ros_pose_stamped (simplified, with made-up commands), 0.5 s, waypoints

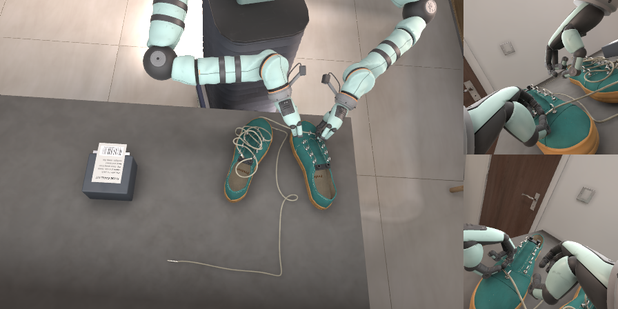R 521 -10 95, 22 36 -91, 97 -9 21, 7, tips 15 26 90, 15 53 92, 5 37 62. L 530 54 50, 17 -52 -84, -85 35 -39, 0, tips 15 -33 90, 16 -45 92, 6 -37 59. Base. Camera 917 -356 1014, -36 14 -92, 23 97 6
right_pose: {position: {x: 0.5208, y: -0.0104, z: 0.0946}, orientation: {x: -0.708, y: -0.672, z: -0.210, w: 0.054}}
right_gripper: {position: 0.0066}
right_thumb: {thumb_x: 0.0147, thumb_y: 0.0256, thumb_z: 0.0904}
right_index: {index_x: 0.0146, index_y: 0.0532, index_z: 0.0920}
right_middle: {middle_x: 0.0053, middle_y: 0.0365, middle_z: 0.0623}
left_pose: {position: {x: 0.5302, y: 0.0543, z: 0.0499}, orientation: {x: 0.498, y: -0.819, z: 0.276, w: 0.064}}
left_gripper: {position: 0.0000}
left_thumb: {thumb_x: 0.0147, thumb_y: -0.0330, thumb_z: 0.0903}
left_index: {index_x: 0.0161, index_y: -0.0452, index_z: 0.0918}
left_middle: {middle_x: 0.0057, middle_y: -0.0369, middle_z: 0.0595}
base: {forward: 0.0000, left: 0.0000, turn_left: 0.000}

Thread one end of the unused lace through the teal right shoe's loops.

right_pose: {position: {x: 0.5206, y: -0.0107, z: 0.0948}, orientation: {x: -0.708, y: -0.672, z: -0.210, w: 0.054}}
right_gripper: {position: 0.0065}
right_thumb: {thumb_x: 0.0147, thumb_y: 0.0257, thumb_z: 0.0904}
right_index: {index_x: 0.0152, index_y: 0.0526, index_z: 0.0917}
right_middle: {middle_x: 0.0053, middle_y: 0.0366, middle_z: 0.0622}
left_pose: {position: {x: 0.5281, y: 0.0581, z: 0.0566}, orientation: {x: 0.498, y: -0.820, z: 0.276, w: 0.064}}
left_thumb: {thumb_x: 0.0148, thumb_y: -0.0379, thumb_z: 0.0883}
left_index: {index_x: 0.0162, index_y: -0.0402, index_z: 0.0898}
left_middle: {middle_x: 0.0049, middle_y: -0.0371, middle_z: 0.0550}
base: {forward: 0.0000, left: -0.0001, turn_left: 0.000}
